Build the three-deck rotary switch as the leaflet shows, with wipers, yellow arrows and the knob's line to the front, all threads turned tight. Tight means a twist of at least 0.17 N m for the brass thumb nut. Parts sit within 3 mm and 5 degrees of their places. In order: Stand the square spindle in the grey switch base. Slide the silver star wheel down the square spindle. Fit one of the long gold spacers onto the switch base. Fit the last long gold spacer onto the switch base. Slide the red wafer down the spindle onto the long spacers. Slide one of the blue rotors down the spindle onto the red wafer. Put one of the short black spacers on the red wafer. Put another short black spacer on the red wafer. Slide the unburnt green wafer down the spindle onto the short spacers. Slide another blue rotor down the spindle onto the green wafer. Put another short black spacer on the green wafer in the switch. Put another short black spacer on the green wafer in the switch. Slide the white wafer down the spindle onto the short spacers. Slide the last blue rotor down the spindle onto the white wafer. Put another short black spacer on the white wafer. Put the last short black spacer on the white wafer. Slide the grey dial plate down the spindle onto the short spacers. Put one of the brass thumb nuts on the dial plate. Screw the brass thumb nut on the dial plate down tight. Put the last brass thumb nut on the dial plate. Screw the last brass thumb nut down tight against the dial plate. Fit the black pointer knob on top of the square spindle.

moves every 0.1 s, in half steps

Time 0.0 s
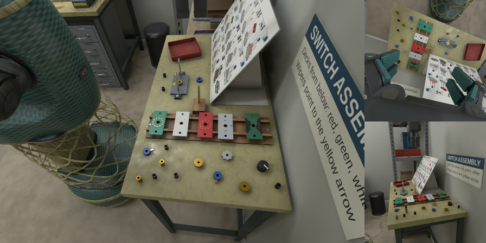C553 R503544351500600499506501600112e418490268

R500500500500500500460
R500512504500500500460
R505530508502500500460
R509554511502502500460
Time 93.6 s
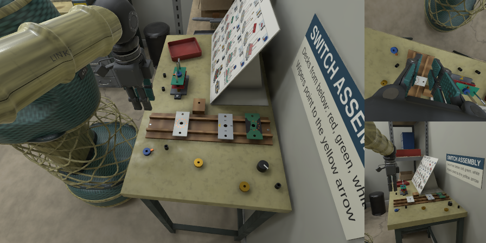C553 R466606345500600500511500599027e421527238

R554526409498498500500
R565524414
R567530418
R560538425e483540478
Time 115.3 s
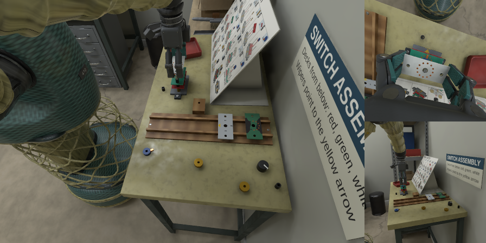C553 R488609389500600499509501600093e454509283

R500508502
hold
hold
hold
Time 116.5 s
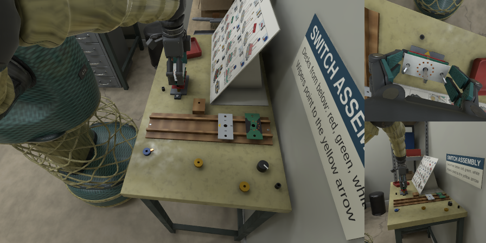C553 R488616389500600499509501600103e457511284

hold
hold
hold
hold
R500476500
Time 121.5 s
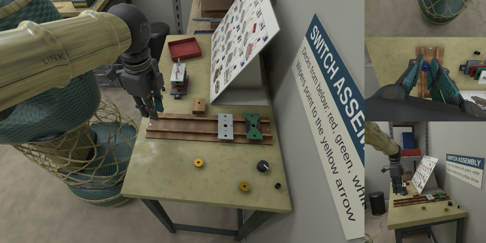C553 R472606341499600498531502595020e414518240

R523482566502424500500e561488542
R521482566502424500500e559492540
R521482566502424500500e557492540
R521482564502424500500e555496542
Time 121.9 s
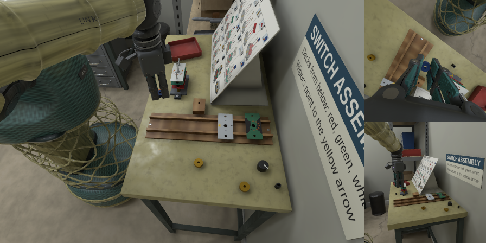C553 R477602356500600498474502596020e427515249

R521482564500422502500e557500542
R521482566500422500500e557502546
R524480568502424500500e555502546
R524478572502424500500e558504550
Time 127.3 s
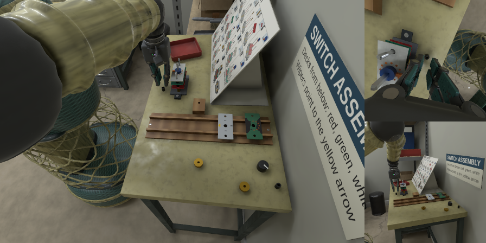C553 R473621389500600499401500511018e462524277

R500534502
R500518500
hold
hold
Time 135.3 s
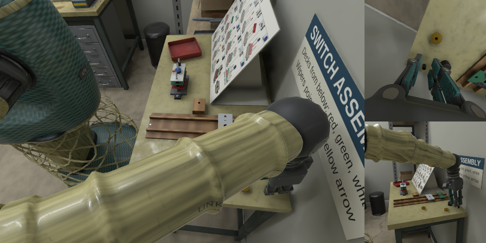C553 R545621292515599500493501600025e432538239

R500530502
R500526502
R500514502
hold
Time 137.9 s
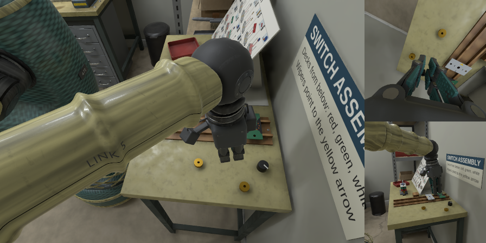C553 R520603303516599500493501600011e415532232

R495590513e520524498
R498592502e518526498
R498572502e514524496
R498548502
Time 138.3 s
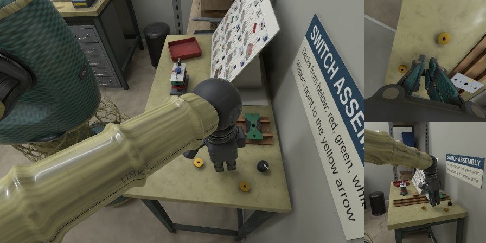C553 R518622305515599500493501600011e419537232

R500522500
hold
hold
R500498502
hold
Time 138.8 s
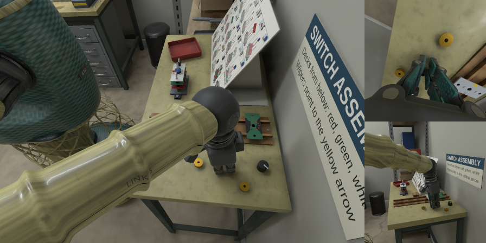C553 R518626305516599500493501600011e420538232

hold
R500502500
R500504502500500500514
hold
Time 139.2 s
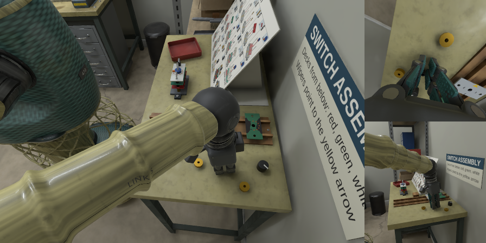C553 R519627305515599500493501600016e420538232

hold
R498500500
hold
hold
hold
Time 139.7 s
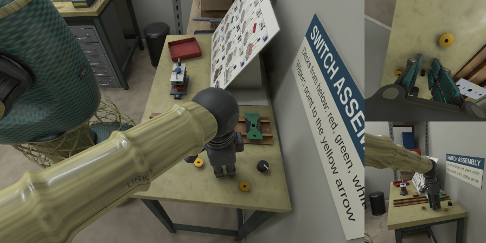C553 R518627305515599500493501600025e420538232

R504478502498504504500
R510456501499508508500
R530450501500516514500e531474529
R546458501500522520500e553474542
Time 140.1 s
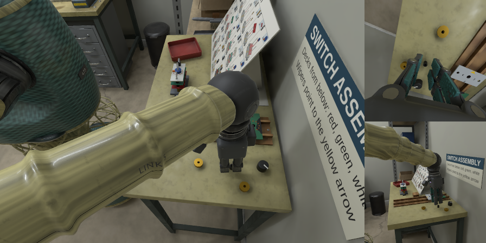C553 R522619305510600499500501600025e423534235

R545486503500520518500e553482540
R530510503499514512500
R514512500
hold
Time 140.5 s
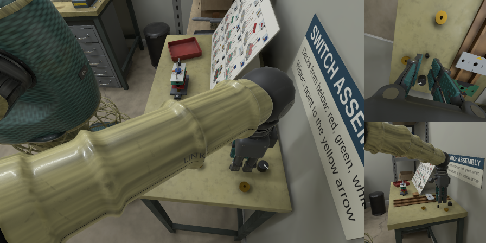C553 R529619305499600498511502599025e432532242

hold
hold
R500516500
R502534500
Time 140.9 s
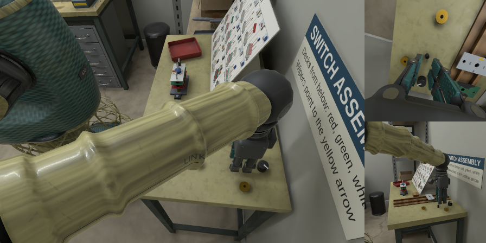C553 R529620305500600498510502599025e432532242

R502538500
R500532502
R498518502e504514496
R500506502e499510494
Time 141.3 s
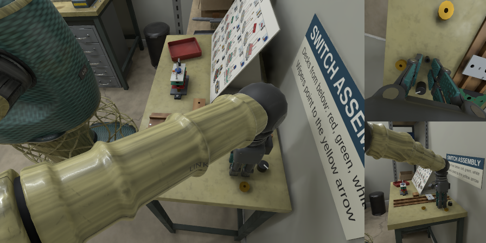C553 R529627305500600498510502599025e434535242

Re500502498
R500498500500500500483
hold
hold
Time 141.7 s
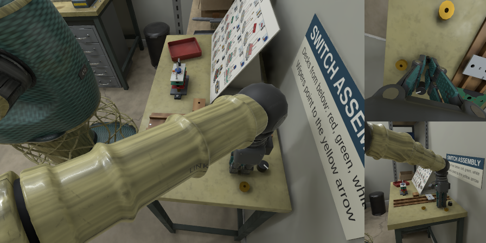C553 R529627305500600498510502599011e434535242

hold
hold
R500500502500500500497
R500500502500500500497
R500500502500500500504
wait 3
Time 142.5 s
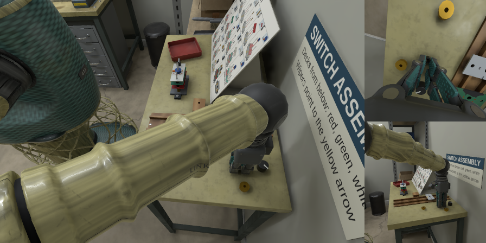C553 R529627305500600499510501599011e434535242

R500478500
R498454504
R488434519500506500500
R478428539500512500500e487468509
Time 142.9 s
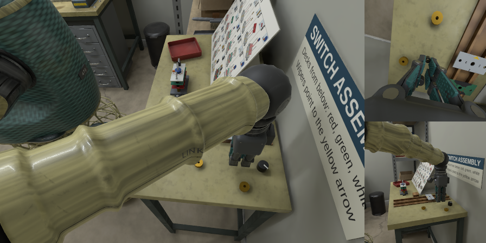C553 R527617308500600499514501599011e432531242

R468436560500514500500e494466515
R460456575500518500500e500464522
R455468585500520500500e507464527
R453474588500522502500e509464529
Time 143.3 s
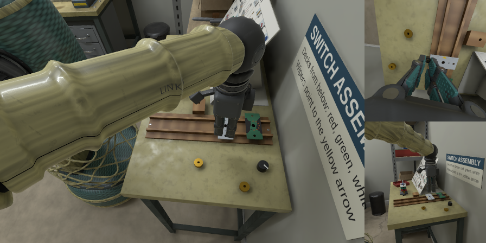C553 R519607324501600498527502596011e431523247

R453478588500522502500e512462533
R453478588502522502500e510462537
R454478590502524500500e510460539
R454478590502524500500e513458543
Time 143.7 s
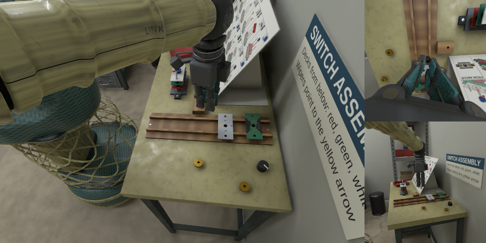C553 R508602344501600498544501590011e433514255

R455476587500524502500e513456547
R455478587500522502500e512458551
R453478588502520500500e510458553
R453480588502520500500e510458555
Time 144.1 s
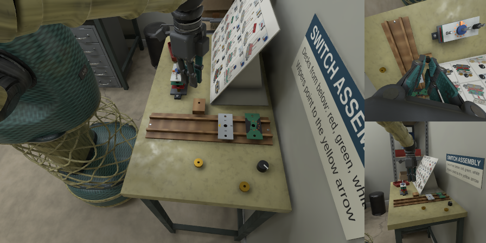C553 R498598363500600498559501581011e436504266

R453490586502518502500e515460559
R457502581500516502500e519468558
R474520555500510500500
R488532523502506500500
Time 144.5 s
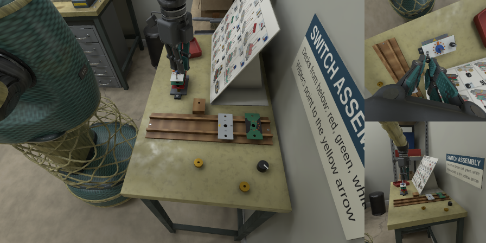C553 R491600377500600498566502575011e440497279

R496524504
hold
hold
hold
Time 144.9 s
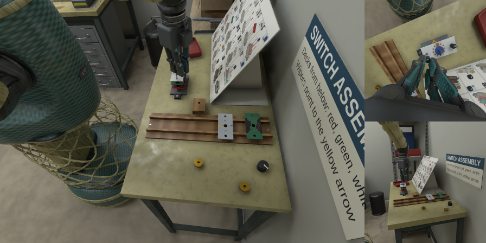C553 R490602377500600499567501574011e440497279

R502504500
R500506500
R500508502
R500508500
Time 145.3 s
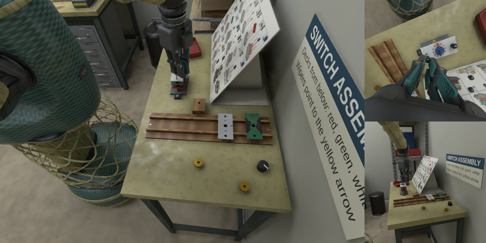C553 R491603377500600499567501574011e441498280

R500510500
R500512500
hold
hold
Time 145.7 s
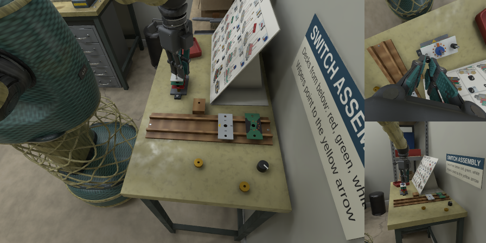C553 R491603377500600500567501574011e441498279

R500504500
R500496500e500502500
R500492500
R498488500
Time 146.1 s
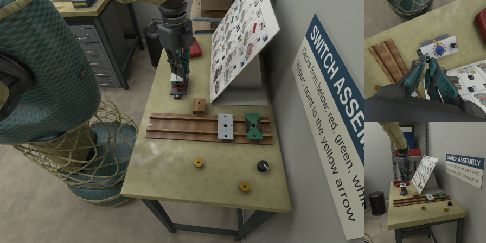C553 R491603377500600499567501574011e441498279

hold
hold
hold
R500504500
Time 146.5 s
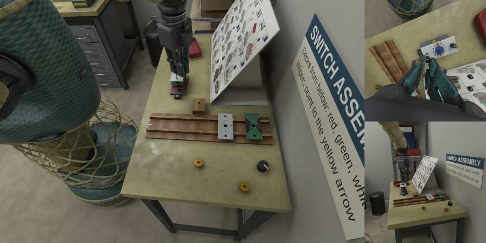C553 R490602377500600499567501574011e441498279

R500506500
R500508500
R500510502
R500510502
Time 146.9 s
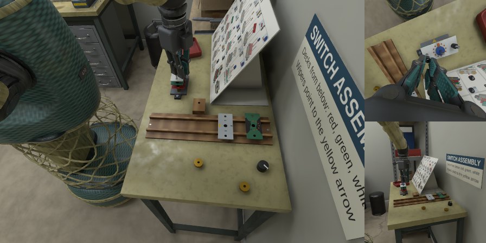C553 R490604377500600499567501574011e441498279

R500510500
R500510500
R500504502
hold
hold
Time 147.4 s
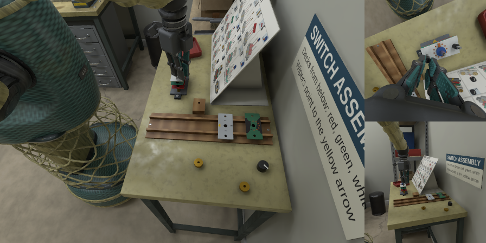C553 R490605377500600499567501574011e442498280

R500512502
R500524502e512510503
R500526500e514512502
R500522500500500500510e510508503
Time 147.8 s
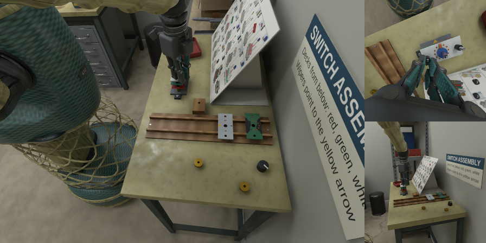C553 R490609377500600499567501574011e444499280

R500512502500500500507
hold
hold
hold
hold
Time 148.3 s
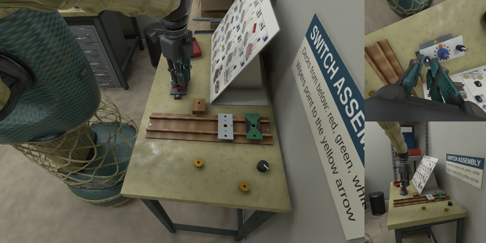C553 R490610377500600499567501574018e444500281

R500478500
R502454498500500500540
R510436485500494500540e475494477
R525436469500488500540e476506464
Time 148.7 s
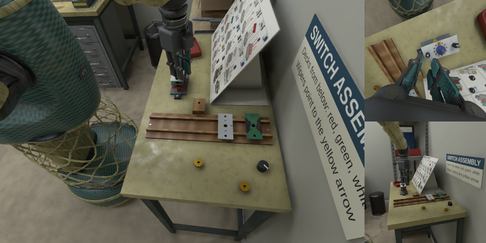C553 R491602376500600499566501575030e441498278

R544460447500482500540e485522455
R559490431500476500540e497538452
R566508424500472500540e503546451
R566516422498468500524e505548455
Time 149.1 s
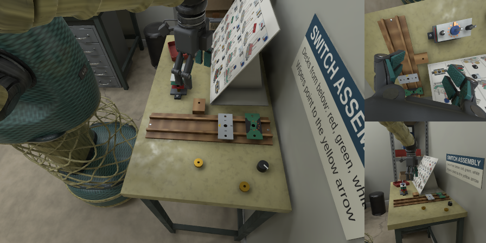C553 R503597362500600499552501586104e439505267

R564518423498466500500
R564522425500468500500
R563532429500470498500e508546467
R555548436500470498500e513548472
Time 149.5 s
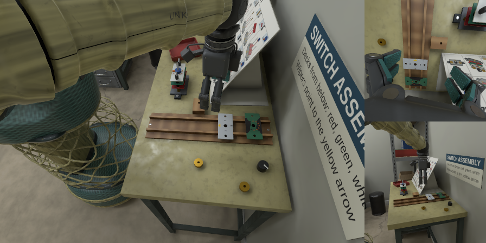C553 R516601347499600499532501595108e440516259

R541568451498472498500e518548480
R527580469498476498500e521544488
R513572487500484498500e520532496
R504550498500492498500e514520498
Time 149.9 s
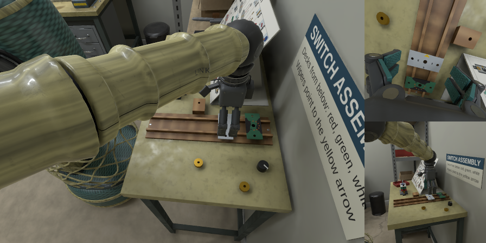C553 R524616337499600499512501599108e444525256

R498524502
hold
hold
hold
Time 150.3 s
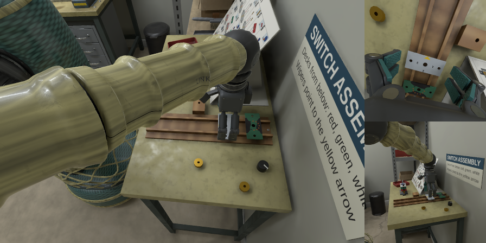C553 R524621337500600499510501599108e445526255

R500512502
R500526502
R500530500
R498524500
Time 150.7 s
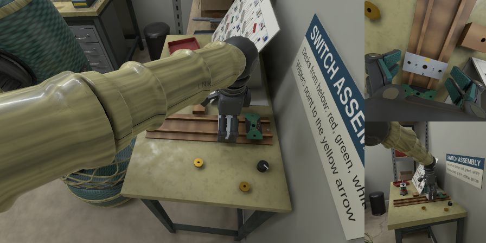C553 R524626337500600499510501599108e446528256

R498514502
hold
hold
R500498500500500500482
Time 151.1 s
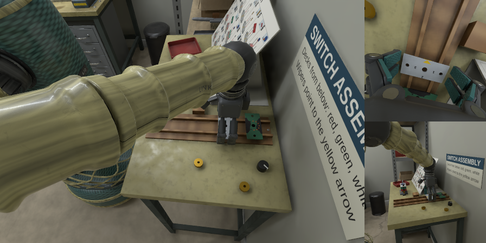C553 R524628338500600499510501599108e447528256

hold
hold
hold
hold
hold
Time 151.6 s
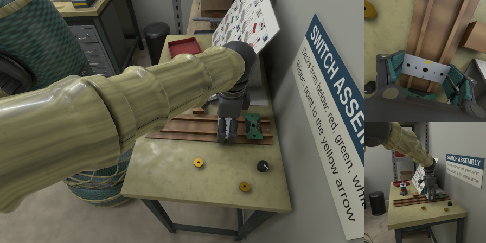C553 R524627337500600499510501599093e447528256

R500478500e494498497
R498452502e487488495
R495426507e482474500
R490410515e479464506
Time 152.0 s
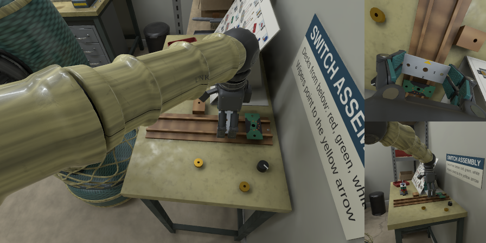C553 R523621338500600499510501599093e444525255

R478412535e483460514
R464426552e490460521
R453448570e497462528
R446464578e504464534
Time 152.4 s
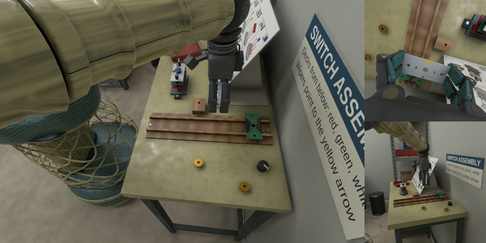C553 R516602348501600499510501599093e441516260

R445474583e508466537
R443478585e510468539
R443480583e511468543
R443478583e509466545
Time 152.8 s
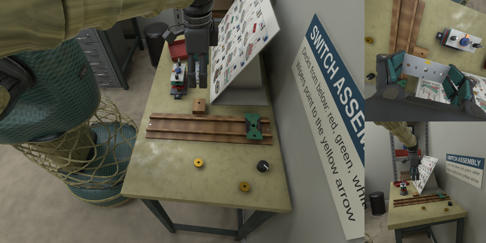C553 R504597367501600498510502599093e443508269

R443482585e511468549
R443490585e514472553
R448514576500500502500e522480554
R457538565e528490549
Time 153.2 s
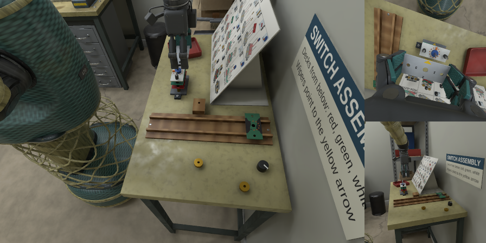C553 R493595382501600498510502599093e446502280

R474550539502500502500e526504531
R491544513e519512512
R498526500
hold
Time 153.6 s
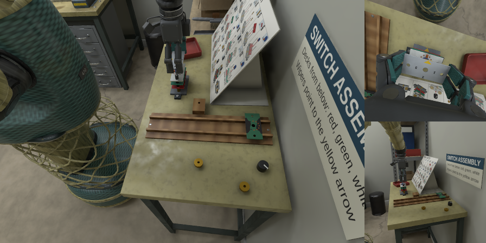C553 R488604389500600499510501599093e450503285

R500500502
hold
hold
R500504500
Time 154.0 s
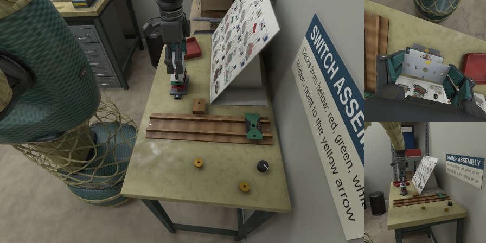C553 R488604389500600499510501599093e450503285

R500508500500498500500
R500510500
R500510500
R500510500
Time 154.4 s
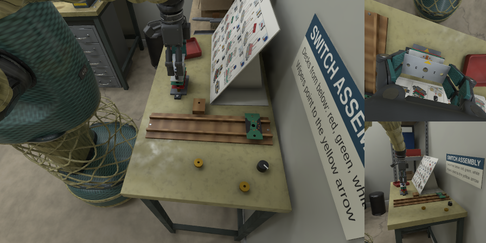C553 R488607389500600499509501600093e451503285

R500512500
R500514500
R500514500
hold
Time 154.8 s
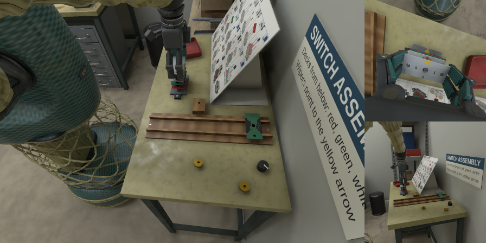C553 R488610389500600499510501600093e452504286

hold
hold
R500508502e508508499
R500516502500498500510e510512501
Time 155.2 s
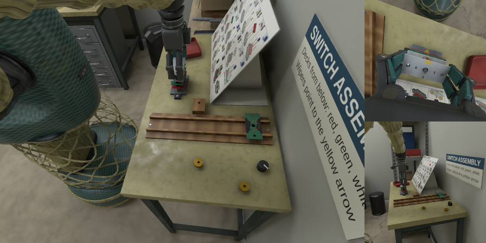C553 R488610389500600499510501600093e453505286

R500514500500498500509
R500504500500500500500
hold
hold
hold
